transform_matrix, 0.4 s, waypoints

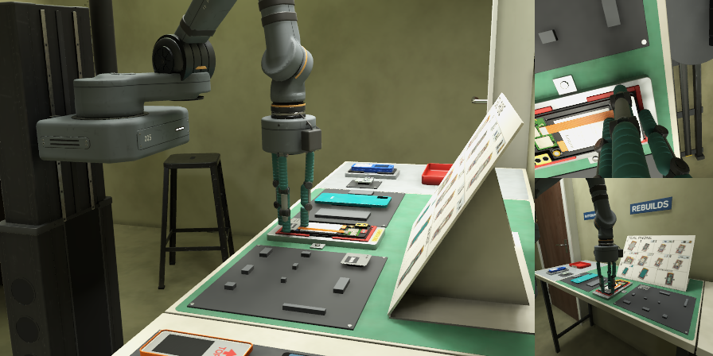R 441 6 31, 0 1 -100, -87 -49 -1, 36. Base. Camera 781 -1026 358, -34 91 -22, 94 34 -3
matrix: 0.492 -0.870 0.002 0.441 -0.870 -0.492 0.007 0.006 -0.005 -0.006 -1.000 0.031; gripper: 0.036
base: 0.000 0.000 0.000

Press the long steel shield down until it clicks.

matrix: 0.501 -0.865 0.007 0.441 -0.865 -0.501 0.001 0.006 0.003 -0.007 -1.000 0.033; gripper: 0.040
